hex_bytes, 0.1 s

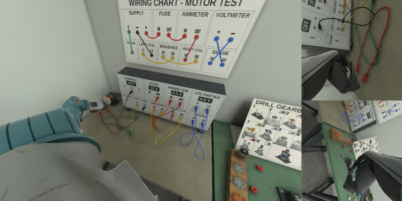R 501 471 -115, 39 92 3, -6 0 100, 11, tips 18 28 106, 17 66 108, 6 43 74. L -362 574 570, -25 85 46, -88 0 -48, 12, tips 17 -28 106, 17 -66 108, 6 -43 74. Base. Head 46 40. Camera 633, 0 65 76, 100 0 0

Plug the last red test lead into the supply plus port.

800800800800800800E1C8008008008008008008008008008107FB861800800800E03800800800800800800800800800800800800800800
